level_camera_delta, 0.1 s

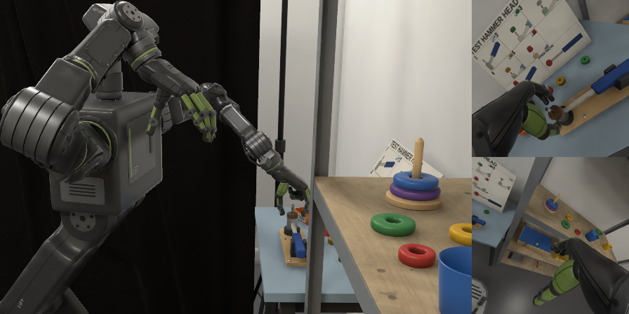R -102 212 1000, 0 100 0, 97 0 -23, 96, tips 15 -12 123, 21 106 124, 4 106 125, -13 107 122, -28 104 102. L 175 556 1508, 1 100 0, -100 1 4, 47, tips 15 -16 124, 24 -77 125, 6 -78 125, -10 -41 66, -22 -39 60. Base. Camera 636, 0 25 97, 100 -1 0

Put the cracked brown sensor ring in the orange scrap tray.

R500500500500500500500t500500500r500500500 L500503500500500500501t500500500i500500500r500500499l500500500 B500500500
